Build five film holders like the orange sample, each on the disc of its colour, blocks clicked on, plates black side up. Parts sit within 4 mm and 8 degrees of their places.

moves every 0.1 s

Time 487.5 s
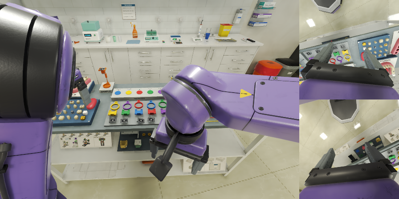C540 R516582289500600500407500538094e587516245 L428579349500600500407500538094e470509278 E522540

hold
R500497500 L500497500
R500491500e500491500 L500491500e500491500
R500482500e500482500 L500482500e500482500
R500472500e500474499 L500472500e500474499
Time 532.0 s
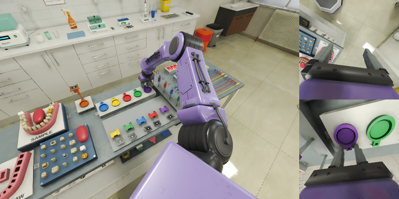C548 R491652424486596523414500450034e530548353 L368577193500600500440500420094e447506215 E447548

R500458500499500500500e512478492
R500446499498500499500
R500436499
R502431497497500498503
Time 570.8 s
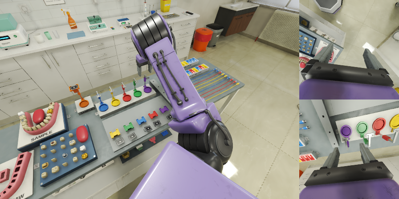C548 R493619415496600507414500449064e501530334 L368577193500600500440500420094e447506215 E447548

R509505430497500499500
R506513430
R501522432497500498500e487481464
R496530435e485488469
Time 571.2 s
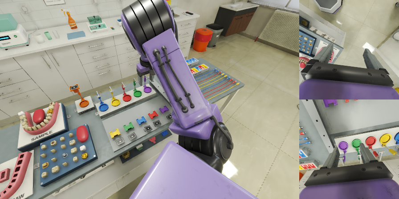C548 R495622394496600505414499449064e499519322 L367577193500600500440500420094e447506215 E447548

R492535437497500498500e484494474
R491537438e486497479
R490537439497500499500e488499482
R491537439
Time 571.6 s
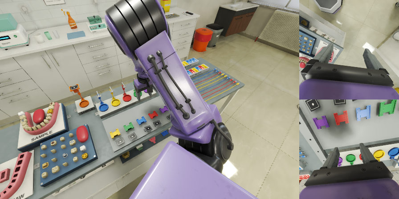C548 R492633374498600503414500449064e495518314 L368577193500600500440500420094e447506215 E447548

R491537441498500499500
R491536443498500498500
R492531451
R493524461498500499500
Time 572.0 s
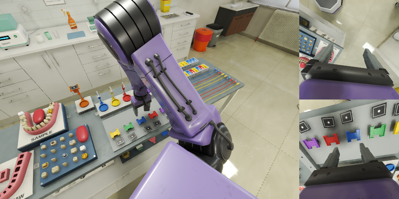C548 R489644356500600501414500449064e491519310 L367577193500600500440500420094e447506215 E447548

R496515476
hold
hold
hold
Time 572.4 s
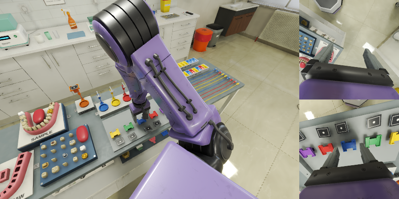C548 R488648350500600500414500449064e491519311 L368577193500600500440500420094e447506215 E447548

hold
hold
R500507500
R500514500
R500521500
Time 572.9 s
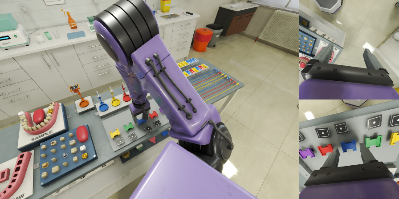C548 R488650350500600500414500449064e491520312 L368577193500600500440500420094e447506215 E447548

R500522501
R500516500500501500500
hold
hold
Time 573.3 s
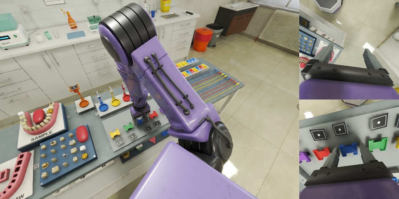C548 R488655350500600500414500450064e490523317 L368577193500600500440500420094e447506215 E447548

R500500499500500500471
hold
hold
hold
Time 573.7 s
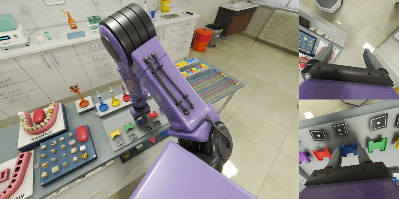C548 R488656350500600500414500450048e490523317 L368577193500600500440500420094e447506215 E447548

hold
hold
R500491500
R500480501
R495467502e499483468
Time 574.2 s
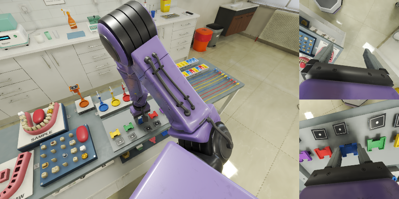C548 R488652350500600500414500450048e490522315 L368577193500600500440500420094e447506215 E447548

R488459503501500500500e497483460
R473457505e496486460
R459458508e500488470
R448461511501500501500e501492480
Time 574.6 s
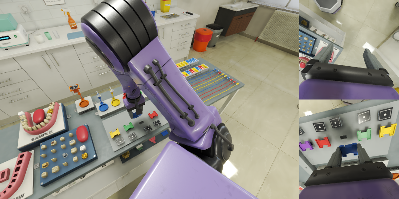C548 R480639352500600501414500450048e490517304 L367577193500600500440500420094e447506215 E447548

R444463514e503494489
R442464515e503496496
R442464514e502499500
R442463513501500501500e501500504
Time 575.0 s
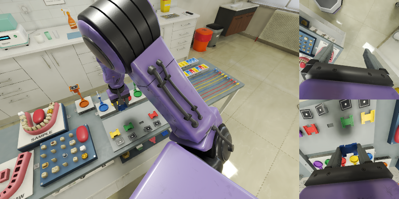C548 R462628356499600501414500450048e490516301 L368577193500600500440500420094e447506215 E447548

R442464513e499503507
R441466516
R442470521501500501500
R444480528
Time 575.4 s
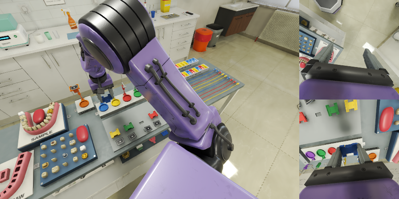C548 R443617361499600502414500450048e489518303 L368577193500600500440500420094e447506215 E447548

R448489534
R458498534
R469502530
R482503520
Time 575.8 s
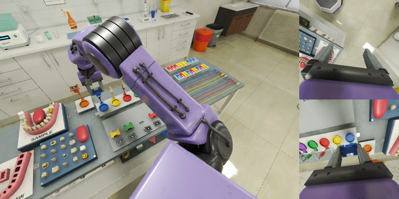C548 R430616371499600502414500450048e483527312 L368577193500600500440500420094e447506215 E447548

hold
hold
hold
hold
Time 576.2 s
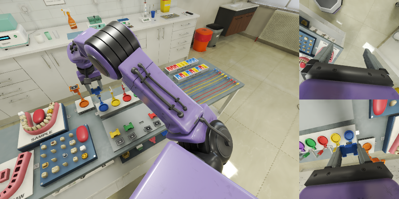C548 R429616373498600503414500450048e482530314 L367577193500600500440500420094e447506215 E447548

hold
R500503500
R500506500499500500500
R500508500
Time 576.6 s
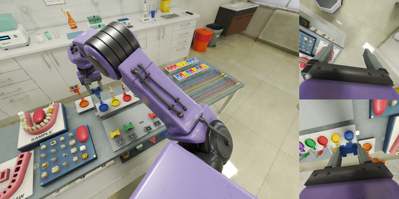C548 R429617373498600502414500450048e482530314 L368577193500600500440500420094e447506215 E447548

R500509500
R500509500
R500510500
hold
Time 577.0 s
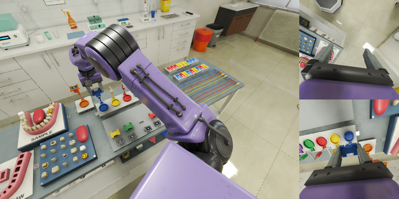C548 R429620373498600502414499450048e482531315 L368577193500600500440500420094e447506215 E447548

hold
hold
R500502500
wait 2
R500506501
R500510501
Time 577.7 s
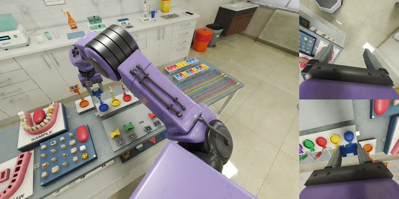C548 R429620373498600502414499450048e481532315 L367577193500600500440500420094e447506215 E447548

R500513501
R500517501
R500519501
R500520501
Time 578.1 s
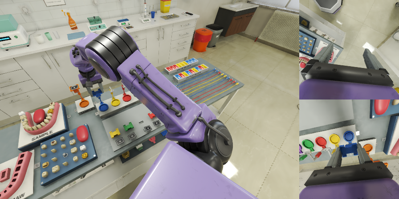C548 R428621374497600503414499450048e481532317 L367577193500600500440500420094e446506216 E447548

R500520501
R500519501
R500512501
R500505501
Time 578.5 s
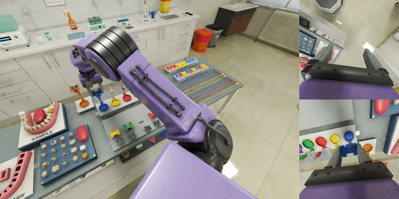C548 R428621374497600503414499450048e480533317 L367577193500600500440500420094e446506216 E447548

R501497501
R501492500
R501490500
hold
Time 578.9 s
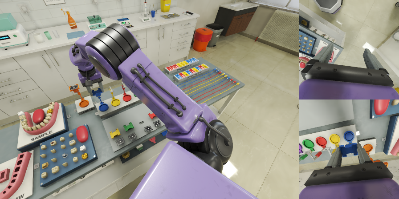C548 R429619373498600502414499450048e482531315 L368577193500600500440500420094e447506214 E447548

hold
hold
hold
hold
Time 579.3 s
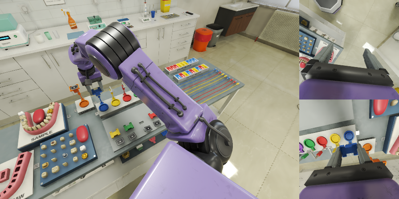C548 R429618373498600502414499450048e482530315 L368577193500600500440500420094e447506215 E447548

R499504500500500499500
R498506499500500498500
R498508499
R499507499500500499514
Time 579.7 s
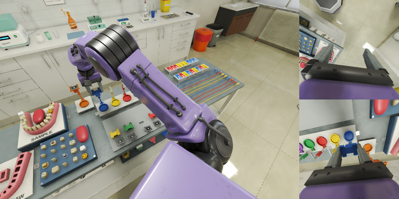C548 R428620373499600502414500450048e481532315 L368577193500600500440500420094e447506215 E447548

hold
hold
hold
hold
hold
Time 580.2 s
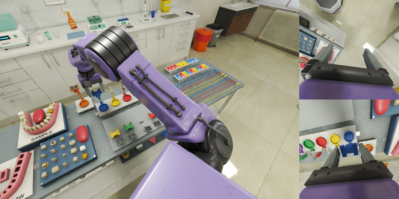C548 R428621373499600502414500450062e481532315 L367577193500600500440500420094e447506215 E447548

R505498490
R512496480e503482480
R520495467
R525498459500500500503
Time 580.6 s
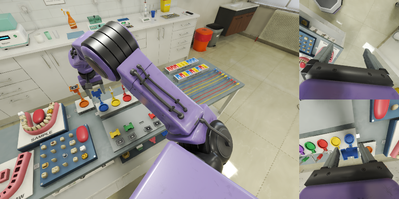C548 R431620368499600502414500450062e482528310 L368577193500600500440500420094e447506215 E447548

R528508453e516471475
R529519451499500499500e517476482
R528531452
R527538455e509490492
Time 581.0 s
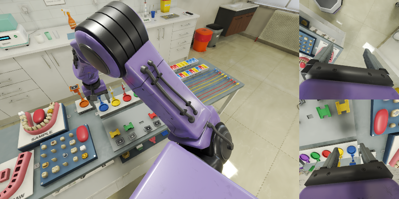C548 R440624354499600502414500450065e487520304 L367577193500600500440500420094e447506215 E447548

R526542456e505495497
R526543457499500500500e502498499
R525543457
R524542459498499500500
